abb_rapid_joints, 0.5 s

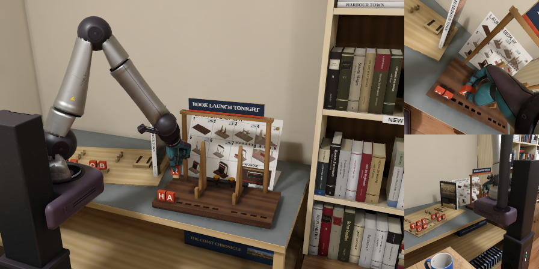R joints 38 25 -15 122 79 36 -121, 386 -237 179, 0 1 -100, 100 6 0, 11, tips 15 33 124, 24 58 126, 7 60 125, -10 42 57, -22 42 51. Torso joints 795. Base. Camera -788 -826 802, 86 35 -36, 38 -93 -1
MoveAbsJ [37.7,25.2,-14.9,122.5,78.9,36.2,-121.4], vmax, fine, tool0;
g_MoveTo 10.8;
Set_thumb [14.8,33.0,124.2];
Set_index [24.1,57.9,125.9];
Set_middle [6.7,59.7,124.7];
Set_ring [-10.4,42.0,56.5];
Set_little [-21.8,41.6,51.3];
Set_torso [795.3];
Set_base [0.0,0.0,0.0];

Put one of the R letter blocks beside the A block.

MoveAbsJ [42.7,42.0,-11.6,120.1,99.5,36.7,-146.1], vmax, fine, tool0;
g_MoveTo 0.0;
Set_thumb [18.2,53.0,117.2];
Set_index [21.8,46.6,121.8];
Set_middle [5.8,51.4,121.3];
Set_ring [-10.6,42.2,56.3];
Set_little [-21.2,41.2,51.5];
Set_base [-0.1,0.0,0.0];
